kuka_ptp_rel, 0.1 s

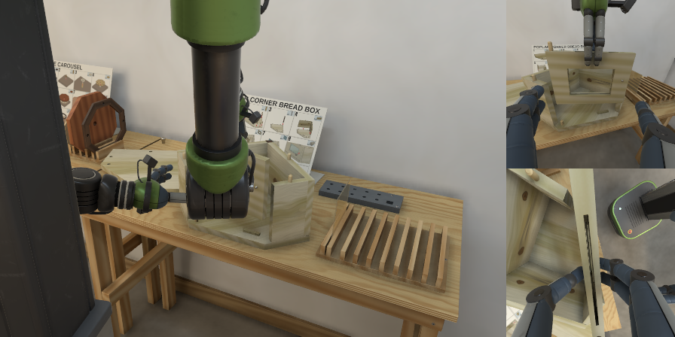R joints -16 9 110 -23 -88 -144, 542 -131 241, -2 4 -100, -90 43 3, 14, tips 0 -14 145, 12 16 146, -12 17 146. L joints -33 -25 106 83 -36 2, 415 -58 207, 86 -47 -17, -49 -87 -9, 126, tips 0 75 145, 12 -74 147, -12 -74 147. Torso joints 828. Base. Camera -421 -355 654, 90 15 -42, 18 -98 2

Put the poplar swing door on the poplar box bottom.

R: PTP_REL {A1 -0.37, A2 -0.80, A3 -0.71, A4 0.49, A5 1.91, A6 -0.78}
R: GRIP(0.0)
